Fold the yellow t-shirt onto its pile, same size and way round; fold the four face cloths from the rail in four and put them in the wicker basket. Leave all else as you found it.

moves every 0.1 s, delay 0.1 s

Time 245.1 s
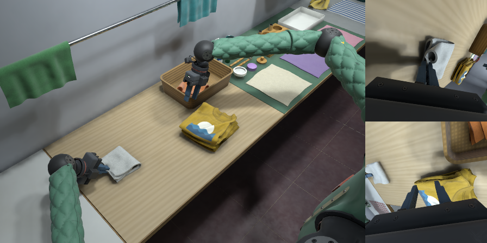C545 R511721500476594476566534567043e651664525 L431751429548573549551432552004e454711285

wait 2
L502498501
Le499500509
L502498501
hold
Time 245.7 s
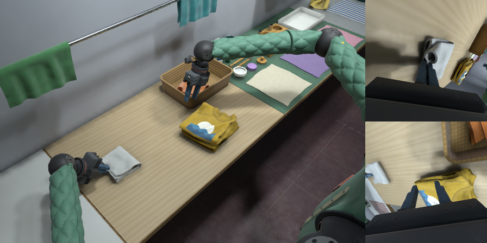C545 R511721500476594476566534567043e651663525 L431751429548573549551432552004e454711285

hold
L502497500500500500510
L502496501500500500512
hold
L501497500
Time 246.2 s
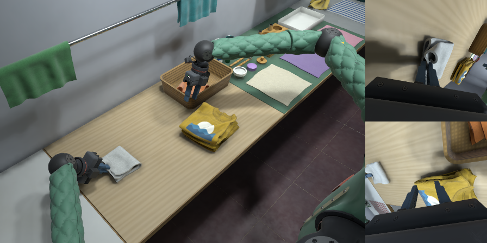C545 R511721500476594476566534567043e651663525 L431750430548573549551432553014e454710285

hold
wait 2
R501498500
R499498498 L500498498
R495498495 L497497496
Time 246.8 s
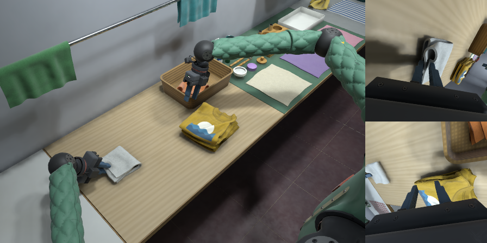C545 R511721500476594476566534567043e651663525 L431750430548573549551432552016e454710285

R489499490 L492495491
R483499486501500500500 L489494488
R478500481501500499500 L489493487500501501500
R475500479501500499500 L491492489499502502503
